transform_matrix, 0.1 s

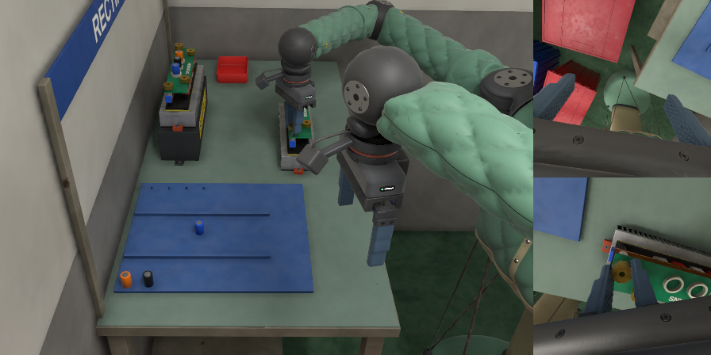R 530 -420 128, 0 0 -100, 31 -95 0, 22. L 606 208 369, 0 0 -100, 0 -100 0, 110. Base. Camera 853 729 876, -17 -77 -61, -98 21 2
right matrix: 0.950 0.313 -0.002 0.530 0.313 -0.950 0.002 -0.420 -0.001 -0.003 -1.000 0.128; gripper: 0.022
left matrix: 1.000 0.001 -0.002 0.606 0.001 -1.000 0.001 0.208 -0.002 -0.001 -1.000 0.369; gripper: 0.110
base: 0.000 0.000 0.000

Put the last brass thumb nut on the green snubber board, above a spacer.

right matrix: 0.950 0.313 0.004 0.530 0.313 -0.950 -0.002 -0.420 0.003 0.003 -1.000 0.122; gripper: 0.000
